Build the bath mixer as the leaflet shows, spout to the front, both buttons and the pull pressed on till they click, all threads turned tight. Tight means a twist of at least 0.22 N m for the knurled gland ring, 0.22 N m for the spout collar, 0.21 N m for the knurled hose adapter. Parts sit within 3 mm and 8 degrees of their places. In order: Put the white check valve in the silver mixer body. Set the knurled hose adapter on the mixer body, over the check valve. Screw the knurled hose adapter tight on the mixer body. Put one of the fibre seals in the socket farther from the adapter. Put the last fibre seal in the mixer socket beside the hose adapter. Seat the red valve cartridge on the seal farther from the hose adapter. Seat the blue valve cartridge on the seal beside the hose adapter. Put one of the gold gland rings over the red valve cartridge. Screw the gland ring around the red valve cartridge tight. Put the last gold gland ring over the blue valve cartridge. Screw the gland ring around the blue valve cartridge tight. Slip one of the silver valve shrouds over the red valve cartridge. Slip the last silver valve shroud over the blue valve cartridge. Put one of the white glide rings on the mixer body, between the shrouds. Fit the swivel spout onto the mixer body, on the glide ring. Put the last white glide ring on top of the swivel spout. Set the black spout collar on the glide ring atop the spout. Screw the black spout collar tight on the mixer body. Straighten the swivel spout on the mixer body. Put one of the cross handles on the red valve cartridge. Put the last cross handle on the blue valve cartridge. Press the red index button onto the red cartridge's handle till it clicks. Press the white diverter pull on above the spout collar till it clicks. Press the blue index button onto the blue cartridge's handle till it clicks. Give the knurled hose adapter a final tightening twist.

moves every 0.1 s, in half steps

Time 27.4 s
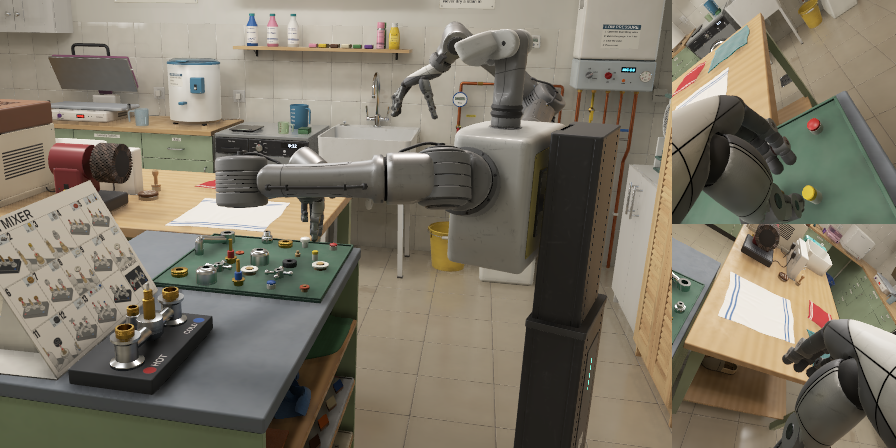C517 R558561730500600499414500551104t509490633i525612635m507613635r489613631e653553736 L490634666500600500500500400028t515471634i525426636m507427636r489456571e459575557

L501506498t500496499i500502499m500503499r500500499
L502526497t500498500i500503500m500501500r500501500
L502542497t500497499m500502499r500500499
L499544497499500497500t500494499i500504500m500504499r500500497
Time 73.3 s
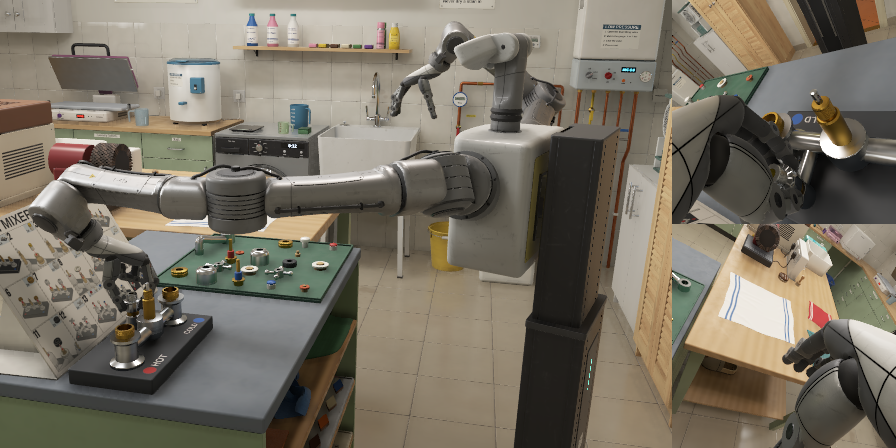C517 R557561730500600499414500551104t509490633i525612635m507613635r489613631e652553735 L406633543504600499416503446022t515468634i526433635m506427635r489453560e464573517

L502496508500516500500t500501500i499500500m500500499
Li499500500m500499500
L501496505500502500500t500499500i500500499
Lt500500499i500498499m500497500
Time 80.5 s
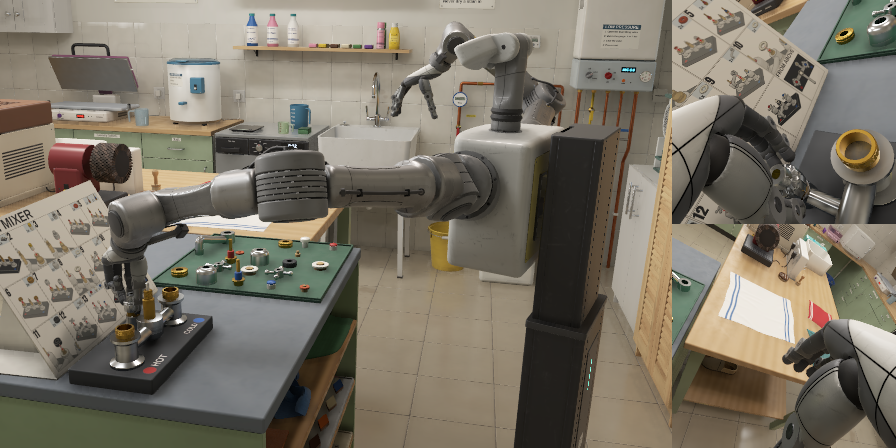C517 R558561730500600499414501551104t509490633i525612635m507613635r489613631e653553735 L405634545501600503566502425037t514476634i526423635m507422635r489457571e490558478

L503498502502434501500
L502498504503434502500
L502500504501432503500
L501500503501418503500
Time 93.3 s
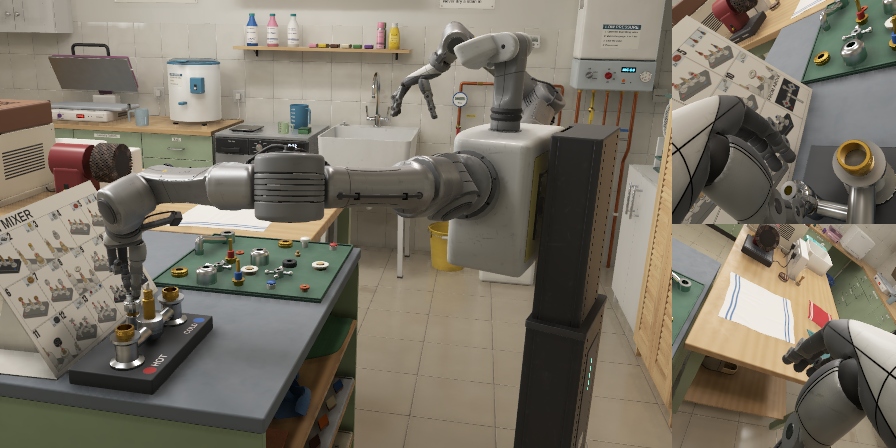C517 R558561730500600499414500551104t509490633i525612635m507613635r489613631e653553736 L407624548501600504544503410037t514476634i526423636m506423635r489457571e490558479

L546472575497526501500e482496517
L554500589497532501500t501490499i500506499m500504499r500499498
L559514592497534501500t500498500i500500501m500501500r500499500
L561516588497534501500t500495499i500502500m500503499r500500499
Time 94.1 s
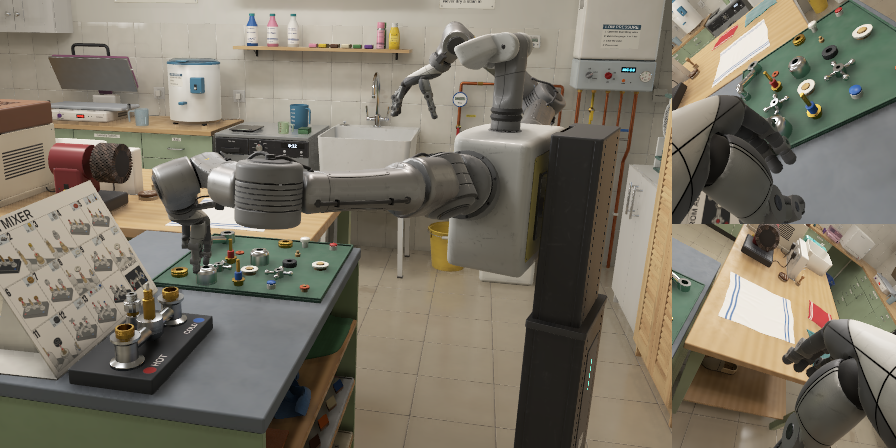C517 R558561730500600499414500551104t509490633i525612635m507613635r489613631e653553736 L433626583500600500498500400032t515473634i526425635m506425635r489456571e480563488

L583516567501536498500
L588518563501536498500
L591518558501536498500
L594518552501534498500
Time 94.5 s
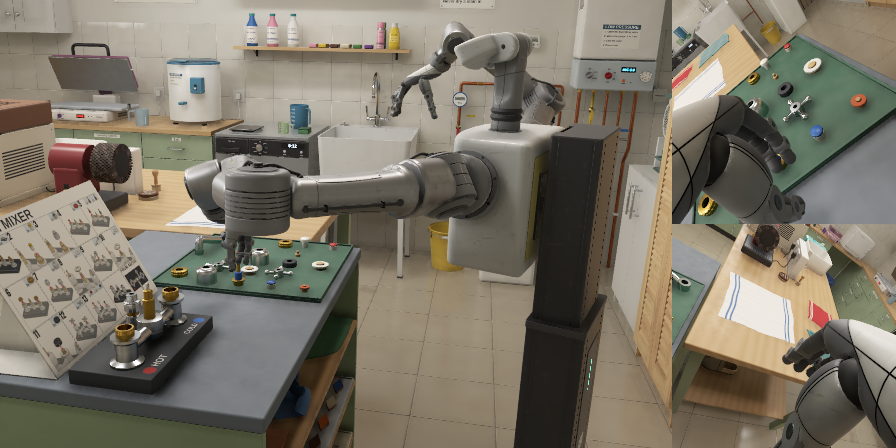C517 R558561730500600499414501551104t509490633i525612635m507613635r489613631e653553736 L452630597500600500471500404033t515474634i526425635m506425636r489456571e475568494

L597516545500534500500e478520533
L600516539500534500500e478514536
L603516539501534498500
L599516534501532498500
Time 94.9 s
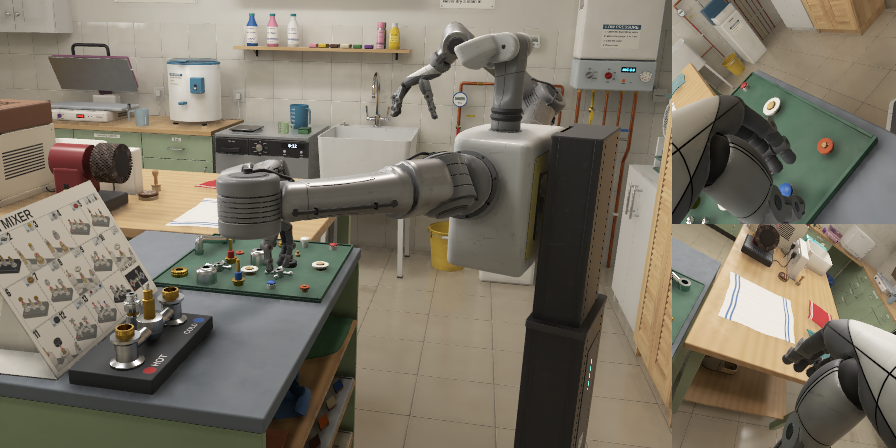C517 R558561730500600499414501551104t509490633i525612635m507613635r489613631e653553736 L473634607500600499448499415033t515474634i526425635m506425636r489456571e471572502

L582516526501526498500
L559514519501518498500
L532508510501510498500
L511502502
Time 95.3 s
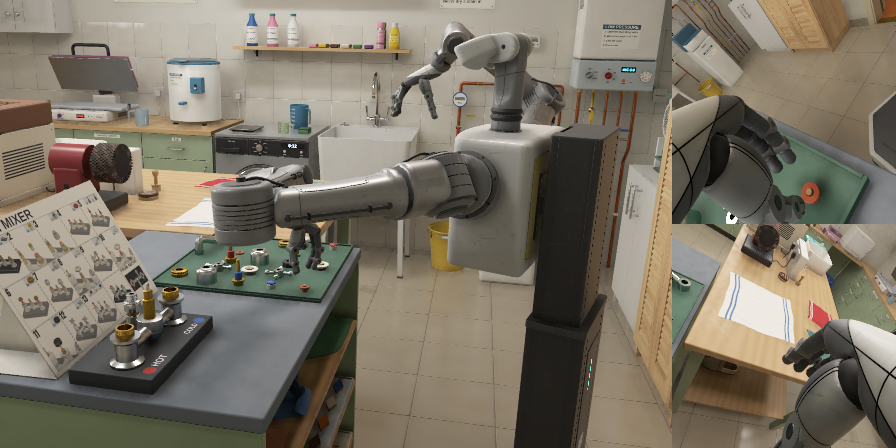C517 R558561730500600499414500551104t509490633i525612635m507613635r489613631e653553736 L486637611500600500436500423033t515474634i526425635m506425636r489456571e468576507

hold
hold
hold
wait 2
L500498496
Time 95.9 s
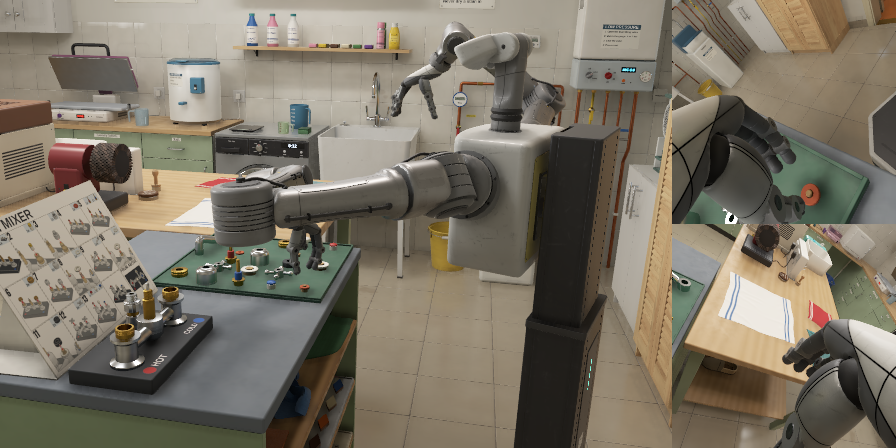C517 R558561730500600499414500551104t509490633i525612635m507613635r489613631e653553736 L486637611500600500436500423033t515474634i526425635m506425636r489456571e468576507

hold
hold
hold
L501520498
L502540497
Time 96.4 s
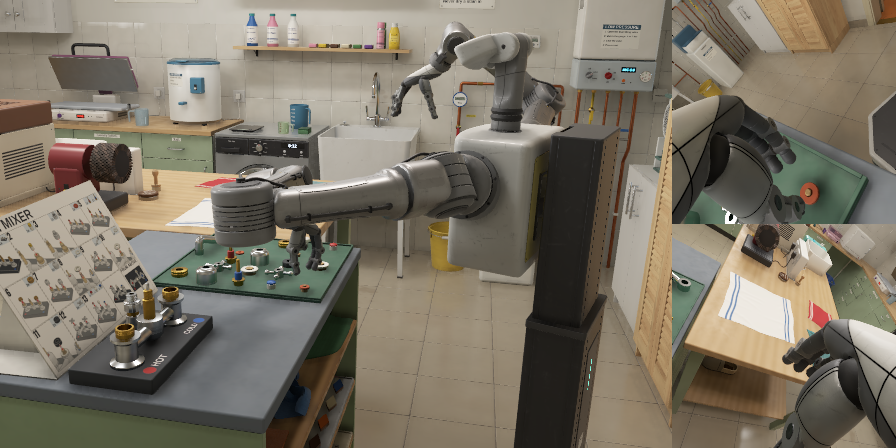C517 R558561730500600499414500551104t509490633i525612635m507613635r489613631e653553736 L486639611500600500436500423033t515474634i526425635m506425636r489456571e468577507

L500546496502500501500
L499538497
L502530497
L502520497
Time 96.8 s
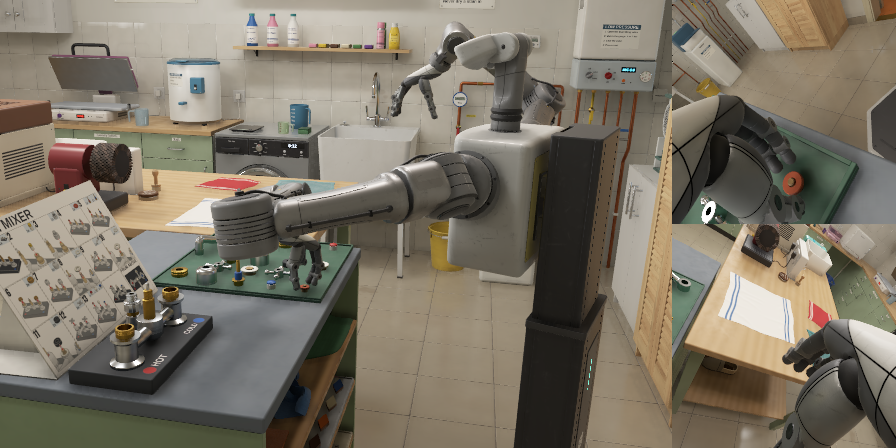C517 R558561730500600499414500551104t509490633i525612635m507613635r489613631e653553736 L486648611500600500436500423033t515474634i526425635m506425636r489456571e468582507

L501510498
hold
hold
Lt501497500i500502500m500502500
Lt501494500i500505500m500505500
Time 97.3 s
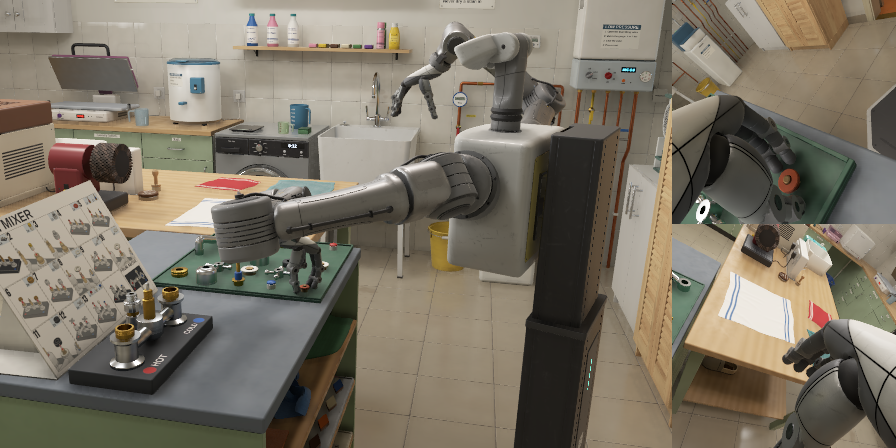C517 R558561730500600499414500551104t509490633i525612635m507613635r489613631e653553736 L486649611500600500436500423032t515473634i526425635m506425636r489456571e468583507

Lt501494500m500505500
Lt501495500i500505500m500506500
Lt501495500i500505500m500506500
Lt501496500i500505500m500506500
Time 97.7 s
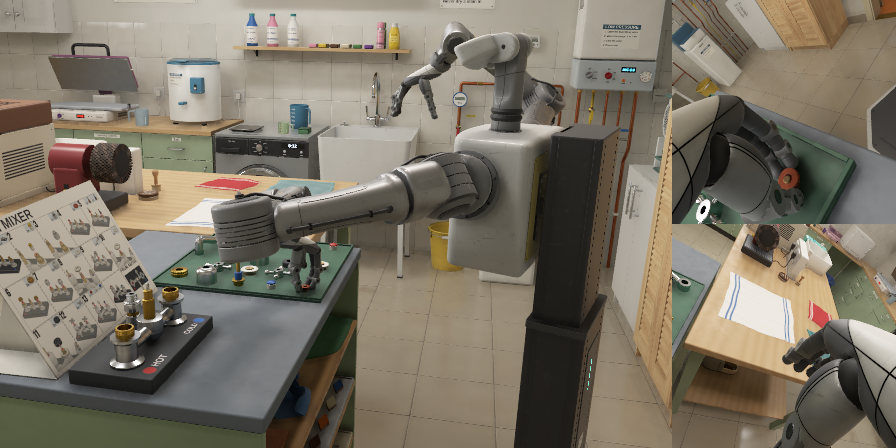C517 R558561730500600499414500551104t509490633i525612635m507613635r489613631e653553736 L486649611500600500436500423019t516467635i526432636m506432636r489456571e468583507

Lt500501500i500505500m500501500
Lt500496499i500501500m500502499
Lt501490497i499502499m500504498r500500498
Lt501487496i499503498r500500497
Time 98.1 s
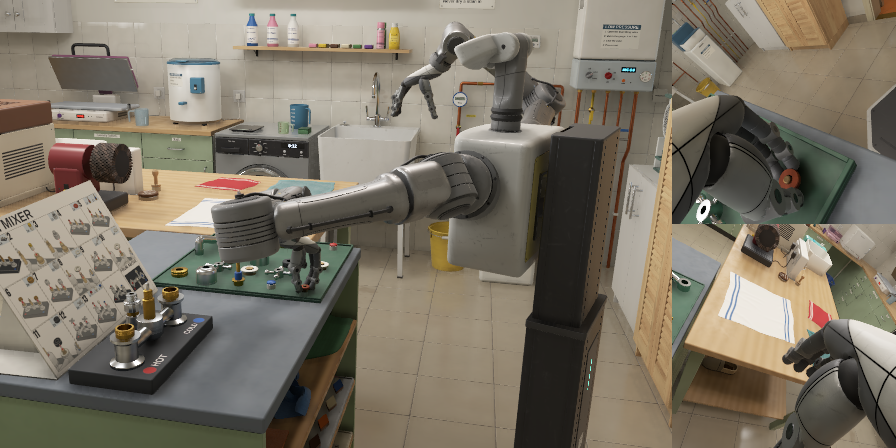C517 R558561730500600499414500551104t509490633i525612635m507613635r489613631e653553736 L486649611500600500436500423017t516466635i526433636m506434636r489456571e468583507

L501498498t501491497r500500497
L501486498t501491498i499505499m500505498r500500497
L501470498t501492498r500500497
L501466498t501492498r500500497
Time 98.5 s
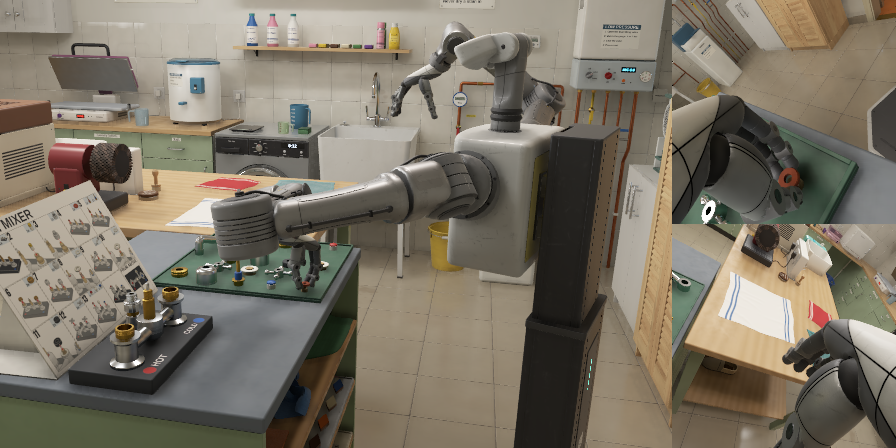C517 R558561730500600499414500551104t509490633i525612635m507613635r489613631e653553736 L486647611500600500436500423016t516465634i526433636m506434636r489456567e468582507

L503470499
L502482497t501491498r500499497
L501492498
L501498498
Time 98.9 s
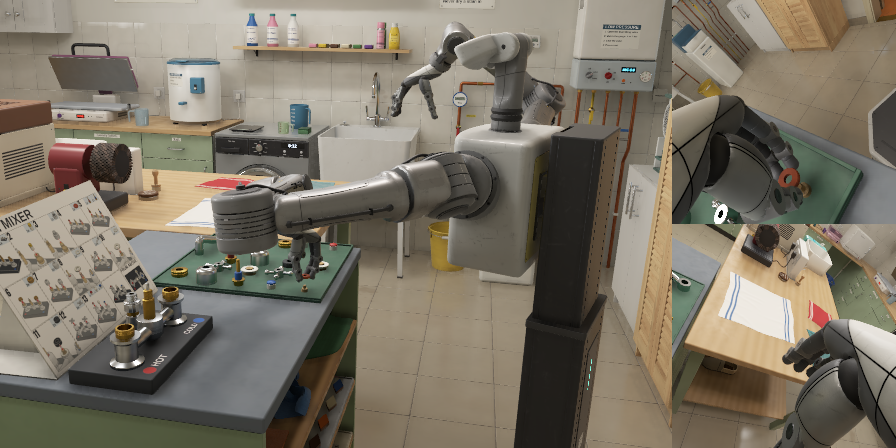C517 R558561730500600499414500551104t509490633i525612635m507613635r489613631e653553736 L486642611500600500436500423016t516465634i526433636m506434636r489455563e468579507

Lt501491498r500499498
L502494497
L502470497
L499442495e499464497
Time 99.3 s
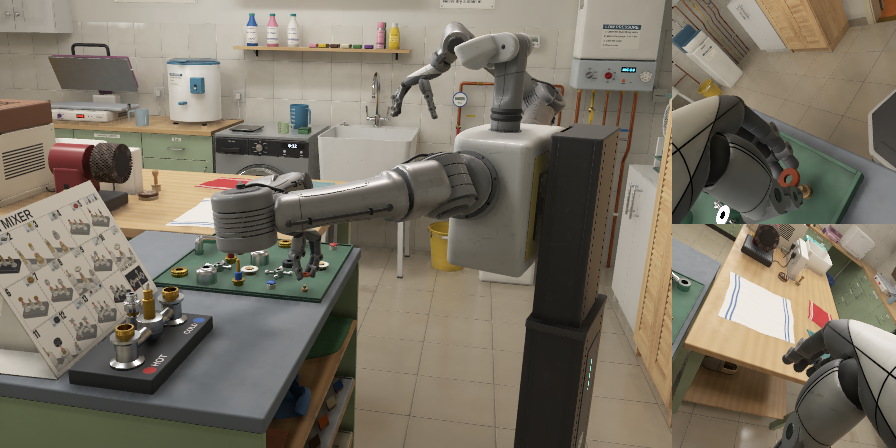C517 R558561730500600499414500551104t509490633i525612635m507613635r489613631e653553736 L486640611500600500436500423016t516465635i526433636m506434636r489454561e468578506

L496418484e504444489
L490408466
L482420440t501490497i499505498m500505498r500499499
L474442419t501489497i499506498m500506498
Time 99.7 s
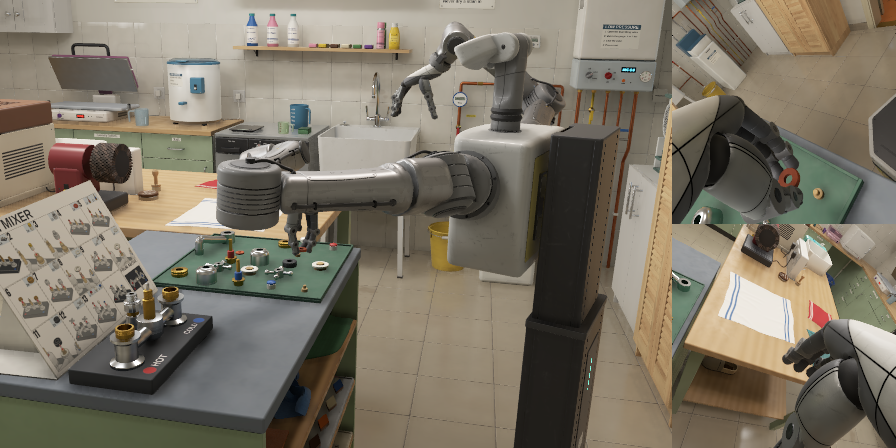C517 R558561730500600499414500551104t509490633i525612635m507613635r489613631e653553736 L484622604499600501436500423015t516465634i526433636m507434636r489454561e472566499

L469468404t501488497
L467490396t501488496
L463500396t501488496
L460504396t501488496
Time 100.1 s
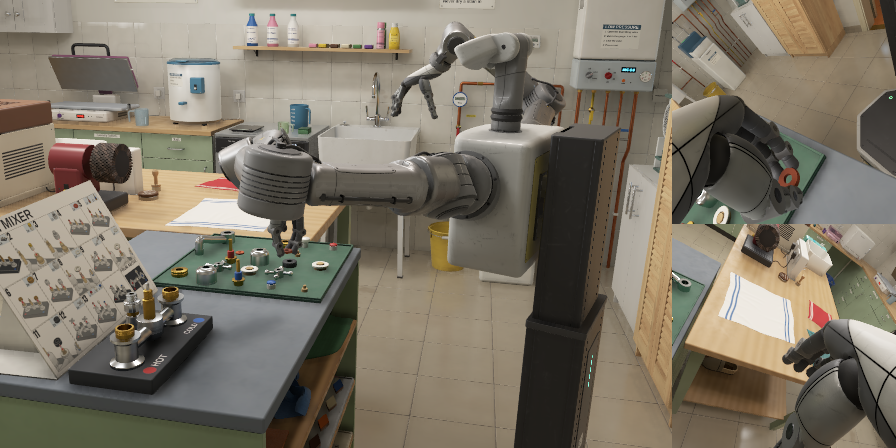C517 R558561730500600499414500551104t509490633i525612635m507613635r489613631e653553736 L476618583500600501436501423015t516465634i526433635m507434636r489453560e485557484

L456504399t500489497m500506497
L453504399t500489497
L448506401t500489497
L444506403t500488497
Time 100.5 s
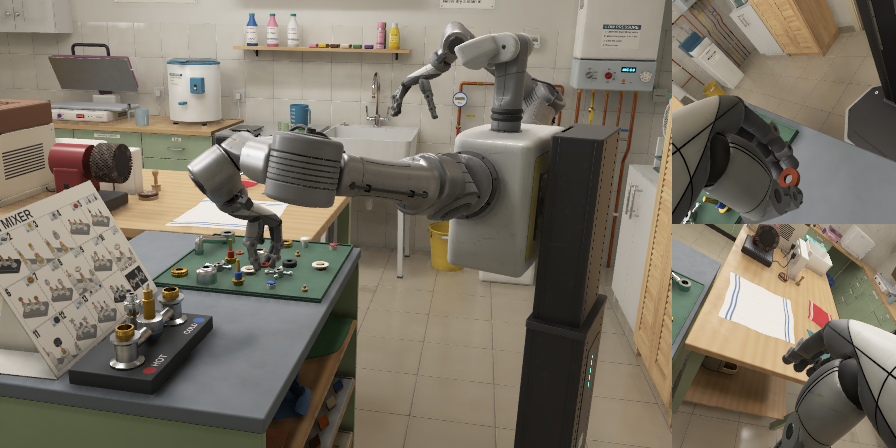C517 R558561730500600499414500551104t509490633i525612635m507613635r489613631e653553736 L468619565500600501436501423015t516465634i526433635m507434635r489453560e496551475

L440506405t500488497
L438506409t500488497
L434506411496502500500t500488497
L429506413t500488496e490508505
